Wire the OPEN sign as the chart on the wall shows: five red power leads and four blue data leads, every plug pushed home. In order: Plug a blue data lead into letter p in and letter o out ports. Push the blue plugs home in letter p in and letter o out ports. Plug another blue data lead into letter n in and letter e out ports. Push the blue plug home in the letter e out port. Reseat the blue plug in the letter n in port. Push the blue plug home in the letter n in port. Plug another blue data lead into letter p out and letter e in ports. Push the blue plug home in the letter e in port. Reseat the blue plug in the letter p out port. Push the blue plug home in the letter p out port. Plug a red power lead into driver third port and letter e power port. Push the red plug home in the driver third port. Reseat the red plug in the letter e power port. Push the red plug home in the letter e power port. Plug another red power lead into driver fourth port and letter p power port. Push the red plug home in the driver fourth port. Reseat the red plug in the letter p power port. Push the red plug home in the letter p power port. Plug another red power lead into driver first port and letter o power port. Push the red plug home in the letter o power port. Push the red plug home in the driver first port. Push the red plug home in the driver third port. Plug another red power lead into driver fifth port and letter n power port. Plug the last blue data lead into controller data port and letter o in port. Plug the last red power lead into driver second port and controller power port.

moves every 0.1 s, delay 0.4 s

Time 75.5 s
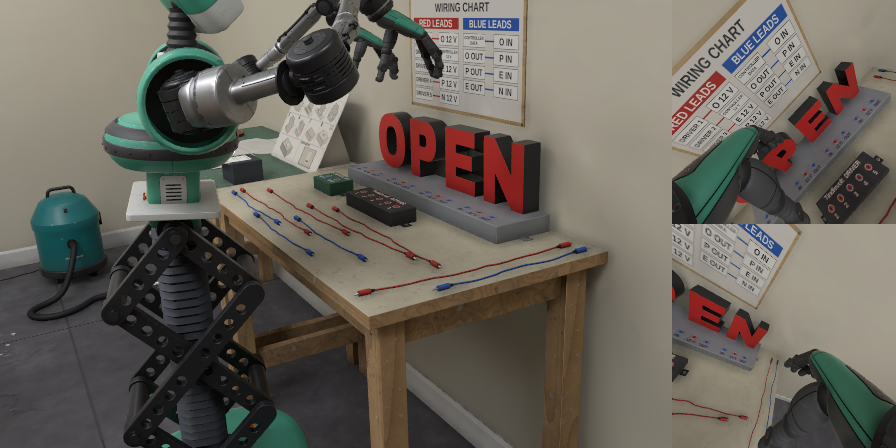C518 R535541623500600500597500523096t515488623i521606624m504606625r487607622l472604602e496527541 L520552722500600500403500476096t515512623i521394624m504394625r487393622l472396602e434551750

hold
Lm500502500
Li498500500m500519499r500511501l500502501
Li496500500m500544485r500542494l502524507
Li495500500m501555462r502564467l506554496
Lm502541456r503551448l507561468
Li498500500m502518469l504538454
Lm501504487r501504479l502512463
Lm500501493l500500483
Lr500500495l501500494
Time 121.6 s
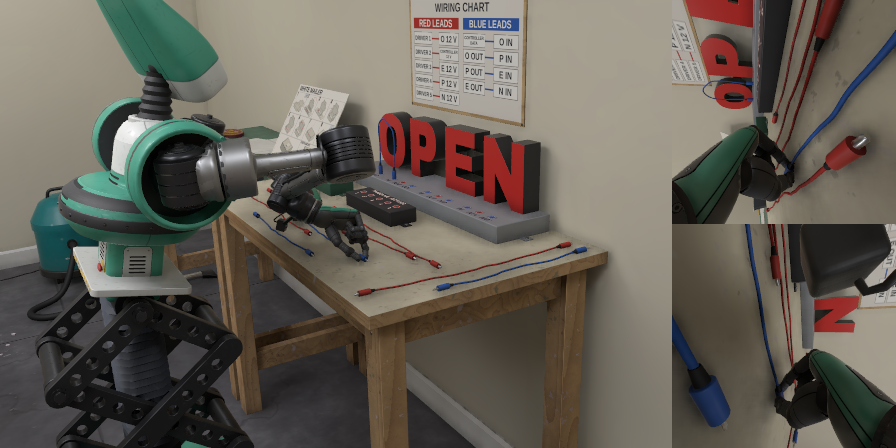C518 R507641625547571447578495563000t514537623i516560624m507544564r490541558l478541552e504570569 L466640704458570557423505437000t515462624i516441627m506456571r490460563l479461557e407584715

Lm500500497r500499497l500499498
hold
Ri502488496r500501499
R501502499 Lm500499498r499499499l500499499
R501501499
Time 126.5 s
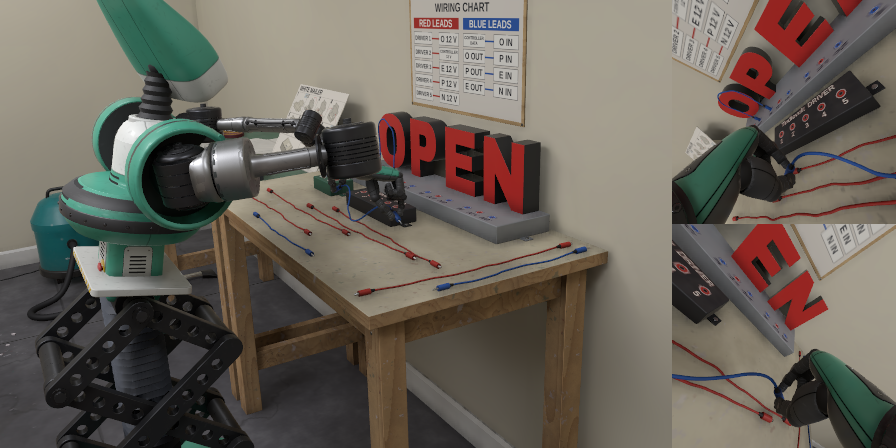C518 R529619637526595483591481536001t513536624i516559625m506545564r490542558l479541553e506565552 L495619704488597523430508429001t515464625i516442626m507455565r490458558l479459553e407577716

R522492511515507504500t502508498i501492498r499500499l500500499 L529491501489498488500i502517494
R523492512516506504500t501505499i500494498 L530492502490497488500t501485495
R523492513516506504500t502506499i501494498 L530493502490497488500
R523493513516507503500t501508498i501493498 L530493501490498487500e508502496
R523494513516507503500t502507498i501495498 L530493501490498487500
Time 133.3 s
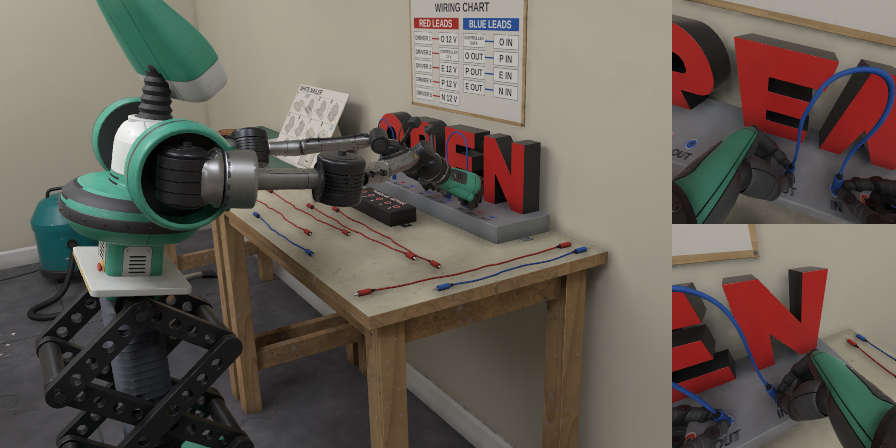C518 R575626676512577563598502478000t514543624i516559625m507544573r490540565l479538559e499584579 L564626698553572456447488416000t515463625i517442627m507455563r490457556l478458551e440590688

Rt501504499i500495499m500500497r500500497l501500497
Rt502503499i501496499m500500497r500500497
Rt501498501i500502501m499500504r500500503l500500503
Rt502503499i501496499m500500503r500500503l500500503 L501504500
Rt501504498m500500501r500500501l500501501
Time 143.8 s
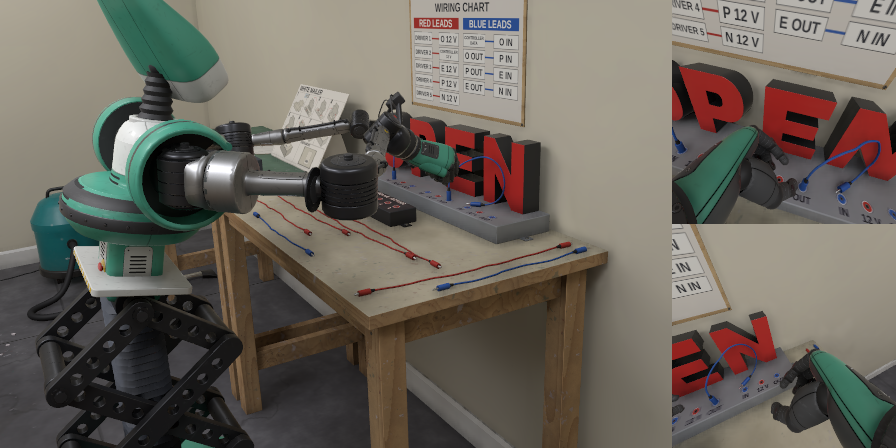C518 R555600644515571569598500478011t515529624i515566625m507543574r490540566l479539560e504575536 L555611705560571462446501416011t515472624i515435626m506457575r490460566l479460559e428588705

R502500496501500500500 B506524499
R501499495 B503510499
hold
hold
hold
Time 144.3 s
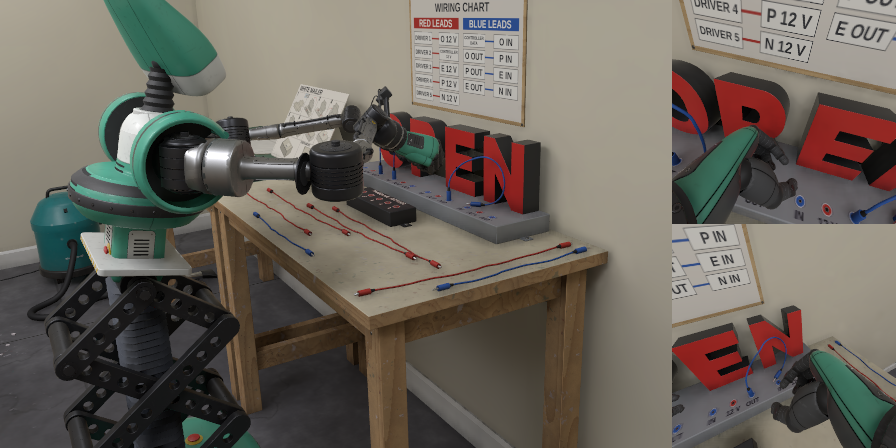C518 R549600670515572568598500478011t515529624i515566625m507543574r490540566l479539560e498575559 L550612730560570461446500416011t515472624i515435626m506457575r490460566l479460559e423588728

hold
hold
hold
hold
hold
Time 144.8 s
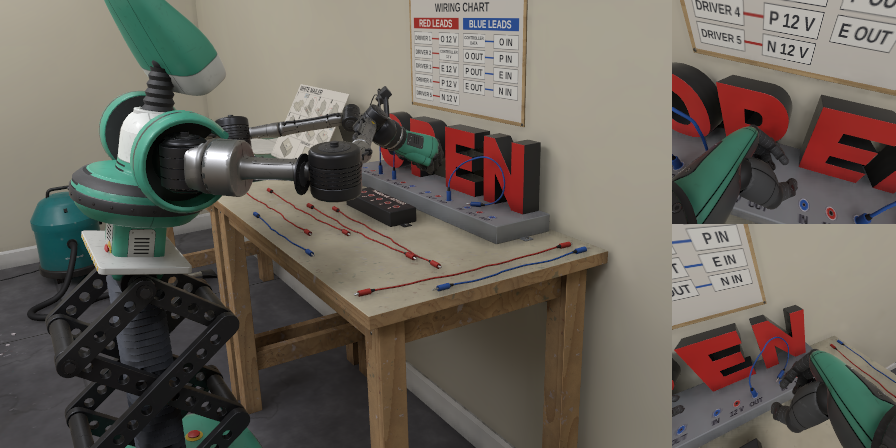C518 R550600670515571569598500478011t515529624i515566625m507543574r490540566l479539560e498575561 L550611731559571462445500416011t515472624i515435626m506457575r490460566l479460559e422588730

hold
R502500501497498498500 L493497501
R505501502493495496500 L486494501
R507500503490493495500 L480492502
R508500504487492494500 L476491503
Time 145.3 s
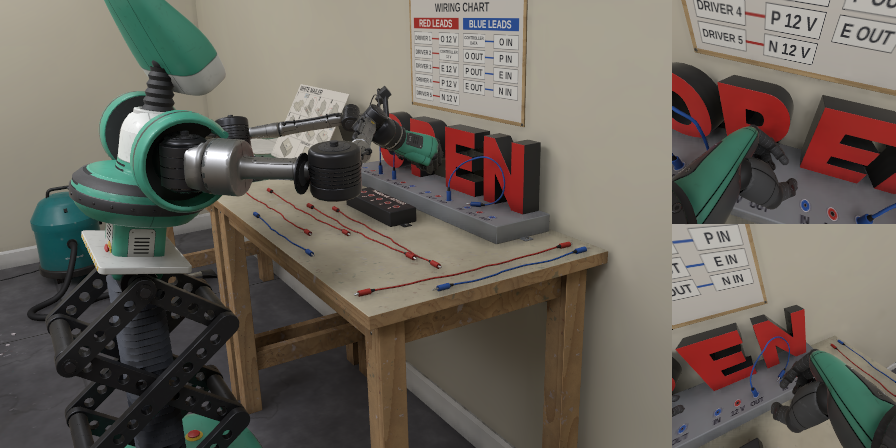C518 R549600671515571569598500478011t515529624i515566625m507543574r490540566l479539560e498575561 L550611731560571462445500416011t515472624i515435626m506457575r490460566l479460559e422588731

R509499504486491493500 L473490503
R509498504486490493500 L473490503
R509497504487491493500 L474490503
R509496505487491493500 L474490502
R509496505486491493500e501489512 L474490502
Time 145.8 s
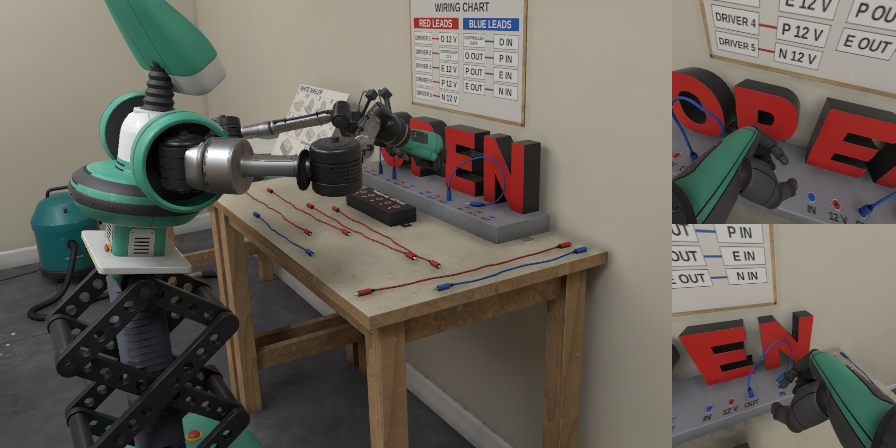C518 R552600672514579559599491488011t515529624i515566625m507543574r490540566l479539560e499574564 L542608732560571462446501416011t515472624i515435626m506457575r490460566l479460559e415589736

R509496504486491492500e501489512 L474490503e477493510
R509496504487490492500e500491512 L474490503e477492509
R509496504487491493500 L475489503e477493508
R508497504486491493500 L475491503
R509498505486491493500 L476491503
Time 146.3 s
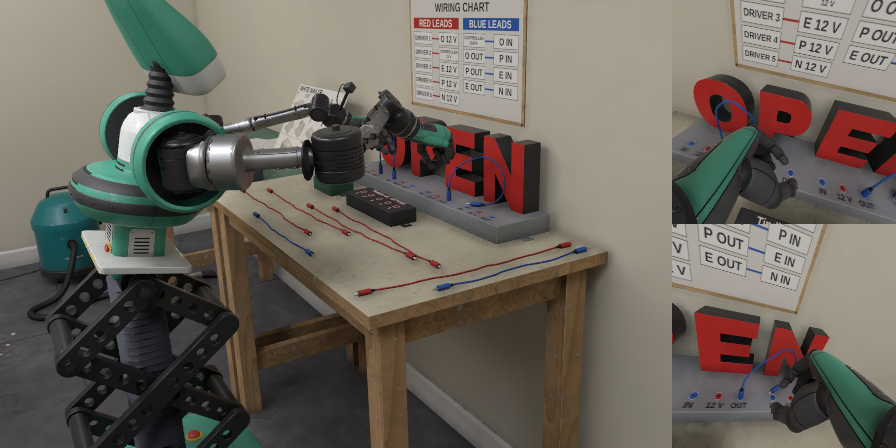C518 R558600673517590539597478510011t515529624i515566625m507543574r490540566l479539560e499569570 L527603734560570462446501416011t515472624i515435626m506457575r490460566l479460559e402588743

R509497505487491493500 L476490503
R508498505487490493500 L476490502
R508499504487490493500 L476490502
R509500504487491493500 L476490503499500501500
R509501505486491492500 L476491503
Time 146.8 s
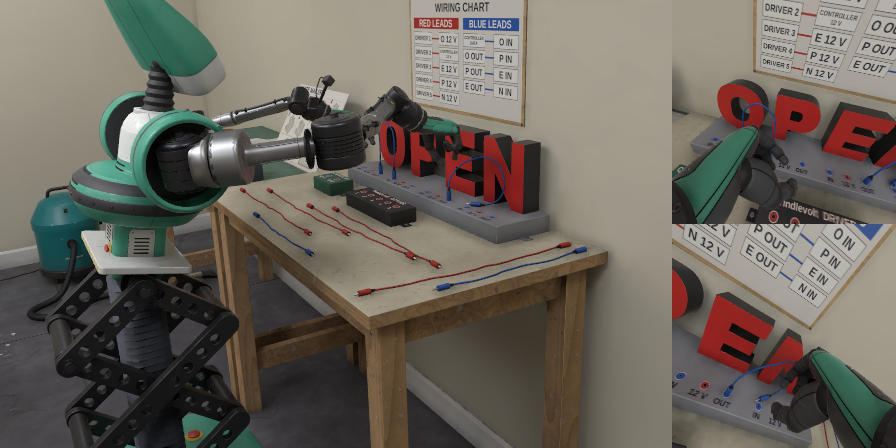C518 R563598675524595518589471534011t515529624i515566625m507543574r490540566l479539560e500565577 L514598736560571462446501416011t515472624i515435626m506457575r490460566l479460559e389585747

R509502504486491492500 L476491503
R509503504487491493500e498495514 L476490503500500500500
R508504504487491493500 L476490503
R508505504487490493500 L475490502
R509507504487490493500 L475490502
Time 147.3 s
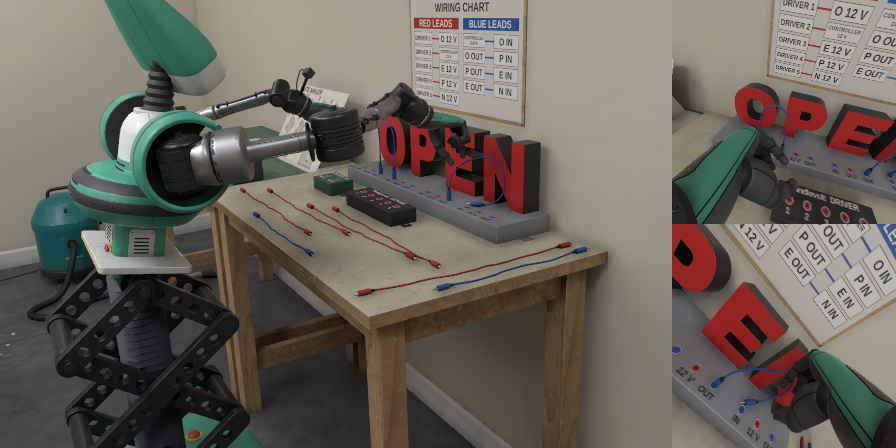C518 R569598677537593497576472559011t515529624i515566625m507543574r490540566l479539560e499563586 L499592738560571462446500416011t515472624i515435626m506457575r490460566l479460559e374581749

R509510505487490493500 L475490503
R509513504486491492500 L473489504
R508517503486491492500 L471488504
R506521503487491493500 L469488503
R505523502490492495500 L472489503
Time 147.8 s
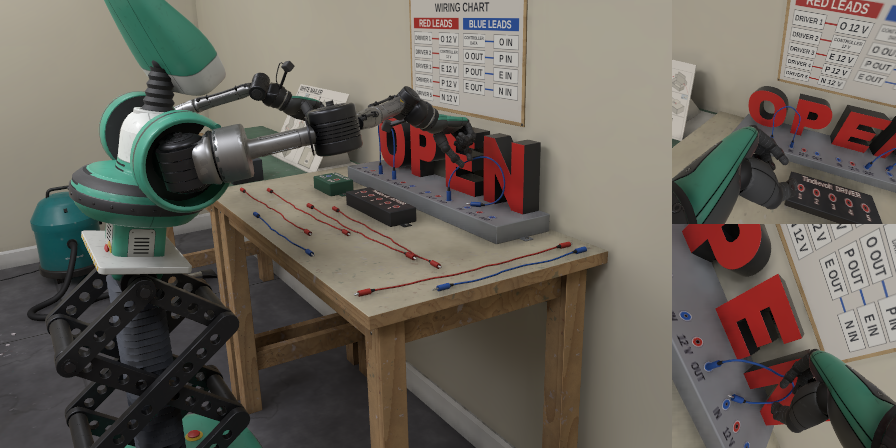C518 R574601679548586483562480576011t515529624i515566625m507543574r490540566l479539560e498563592 L487587739560571462446500416011t515472624i515435626m506457575r490460566l479460559e363577748

R503521502493494496500i500499500 L478491502500500500500
R502515501496497497500 L486494501
R501508501498499498500 L492496501
R500504500
hold
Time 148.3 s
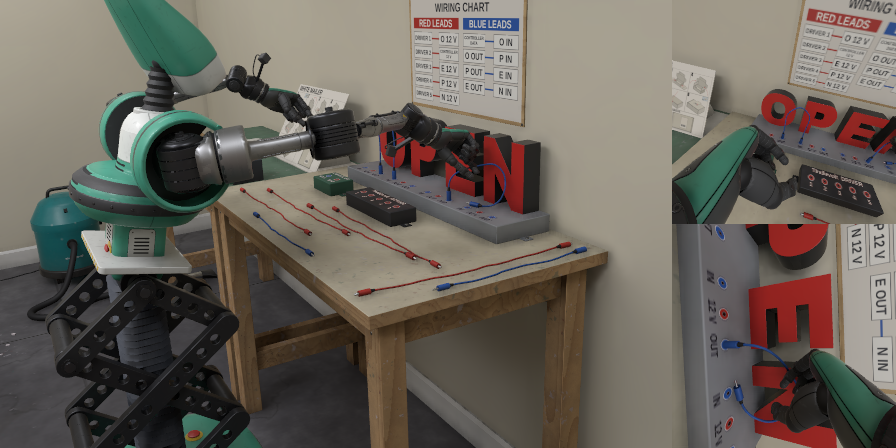C518 R579610680562574473547493588011t515529624i515566625m507543574r490540566l479539560e497567599 L472582741560571462446500416011t515472624i515435626m506457575r490460566l479460559e346569743

hold
hold
R499506499500506501500t500502499i500497499
R499513499500513500500t501507498i501492498m500500498r500500499l500500499e493504520
R499516500500516500500t500502500i500498500m499500500r500499500l501500500
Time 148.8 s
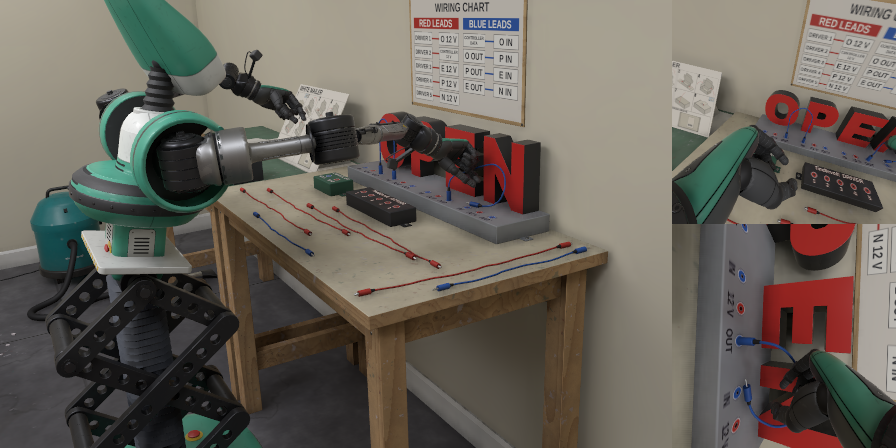C518 R579615680565570471544496590011t515529624i515566625m507543574r490540566l479539560e497569600 L467580742560571462446500416011t515472624i515435626m506457575r490460566l479460559e342567741

R499515500500516500500t501505499i501495499m500500499r500500499l500500499
R498516499500515500500t501509498i501492498m500500497r500500497l501500497
R498515499500514499500t500498501i500502501m500500501r500500501l500500501
R499514500500509499500i499506502l500500501
R499512500499503500500i498509502r500500502
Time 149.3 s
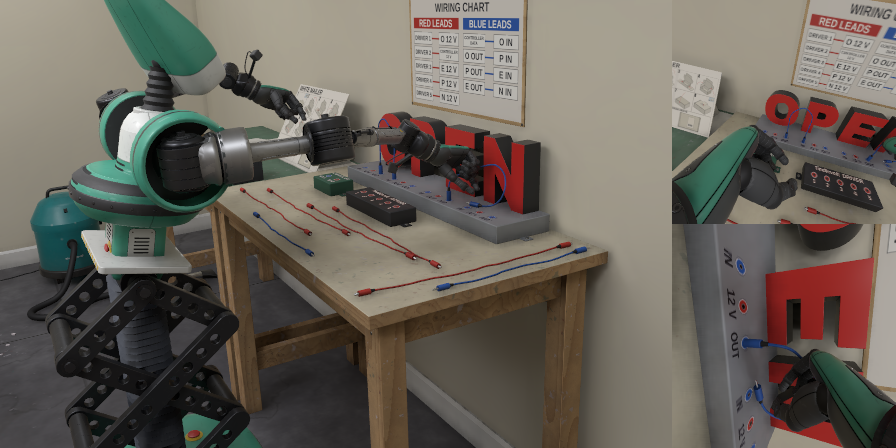C518 R579620680558571460560496580005t515532623i516561625m506543573r490540566l479539559e494571606 L467580742560571462446500416011t515472624i515435626m506457575r490460566l479460559e342567741

R499508499i499505501
R499505500500500500500i499504500
R500503500t500499500
Ri500501500
Rt502498500
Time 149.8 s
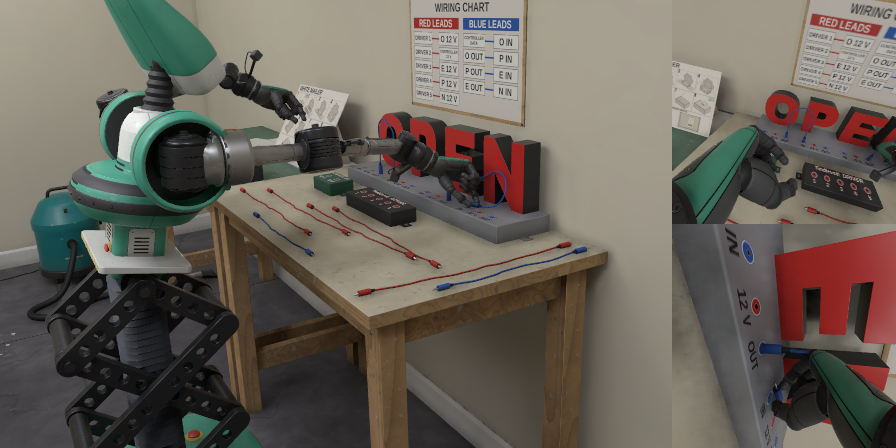C518 R578628679550571451572496569007t515531624i515564626m506543574r490540566l479539559e488578618 L467580742560571462446500416011t515472624i515435626m506457575r490460566l479460559e342567741

Ri500499500 L500500500
Rt502502501i500497500
Rt502503501i501494500
Rt502504501i501493500
Rt502506500i501493500
Rt502507499i501492499
Rt501507499i501492499
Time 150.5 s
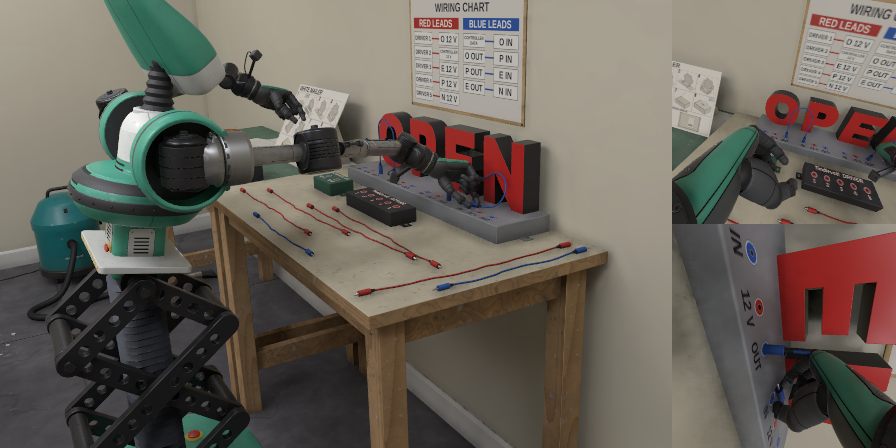C518 R578629679551571451572496569009t513531624i515566626m506543574r490540566l479539559e487579619 L467580742560571462446500416011t515472624i515435626m506457575r490460566l479460559e342567741

Rt501504499i501494498
Rt502509497i502488496m500500498r500500499l500500499
Rt502515495i503483494m500500497r500500497l501500497
Rt502517494i503481493m500500497
Rm500500497r500500497l501501497
